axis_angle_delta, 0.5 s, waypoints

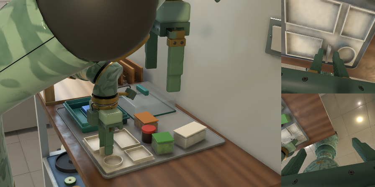R 440 -140 322, 0 0 -100, 0 -100 0, 110. L 381 116 33, -1 -1 -100, 24 -97 1, 23. Base. Camera 265 -656 503, 24 89 -38, 97 -26 1

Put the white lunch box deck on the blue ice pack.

right position: 0.0 0.0 0.0
left position: 0.0 0.0 0.2; rotation: -0.19 -0.22 0.96 0.6; gripper: 0.0
base: 0.0 0.0 0.0
